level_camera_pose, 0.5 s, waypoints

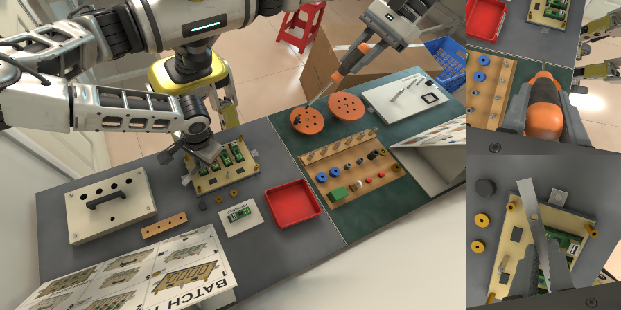R -63 569 282, 0 100 0, -82 0 57, 13. L 302 365 456, -45 87 -20, -40 0 91, 29. Base. Camera 1451, 4 88 48, 100 -5 0
R484642321500600500418500557013 L575591364455587480460500591029 B500500500

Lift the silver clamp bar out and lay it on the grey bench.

R461646309500600500405500470000 L575591364455587480460500591001
